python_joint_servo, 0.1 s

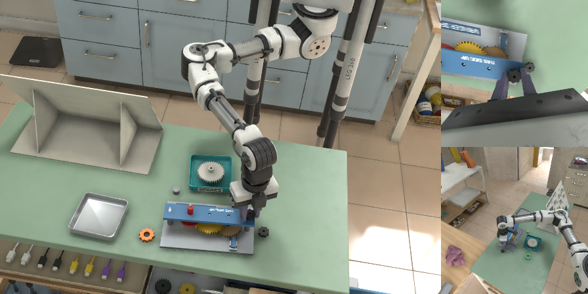R joints 56 91 -90 99 91 -90 10, 760 -64 940, 1 0 -100, -54 84 0, 26. Torso joints 675. Base. Camera 1568 -28 2008, -69 -11 -72, -21 98 6
arm.servo_j([0.986, 1.589, -1.568, 1.722, 1.588, -1.564, 0.170])
arm.gripper.move(0.026)
torso.move(0.675)
base.move(0.000, 0.000, 0.000)

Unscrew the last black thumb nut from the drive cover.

arm.servo_j([0.984, 1.589, -1.569, 1.722, 1.585, -1.571, -0.362])
arm.gripper.move(0.000)
